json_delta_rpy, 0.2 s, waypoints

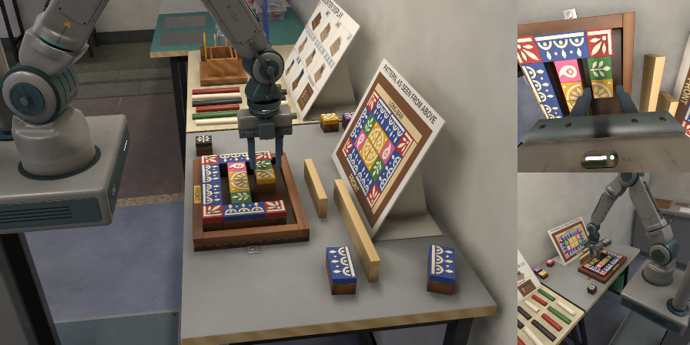R 492 0 79, 0 0 -100, 100 0 0, 45. Base. Camera 393 -972 640, 7 85 -52, 99 -10 -3

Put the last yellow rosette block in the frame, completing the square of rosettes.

{"arm": {"position": {"x": 24.1, "y": 32.8, "z": 4.0}, "rotation": {"roll": 0.8, "pitch": 0.2, "yaw": 0.7}, "grip": 0.45}}
